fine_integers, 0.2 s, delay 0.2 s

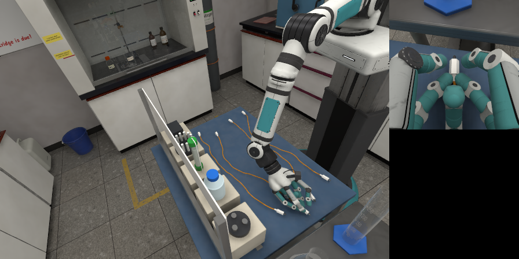R 473 425 29, -32 73 -60, 74 -21 -64, 23, tips 0 -28 146, 27 -9 147, 4 9 147, 12 -17 93, -10 -2 148. Base. Camera 799 718 775, -4 -75 -66, -96 20 -18
47326,42504,2941,-19231,-11087,-1230,2326,0,-2844,14642,2732,-861,14687,441,860,14747,1206,-1694,9308,-999,-174,14782,0,0,0

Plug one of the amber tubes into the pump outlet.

47095,42380,1740,-19189,-11165,-1165,1958,0,-2805,14635,2724,-851,14691,-119,386,14371,1171,-1670,9341,-328,271,14356,0,6,-1
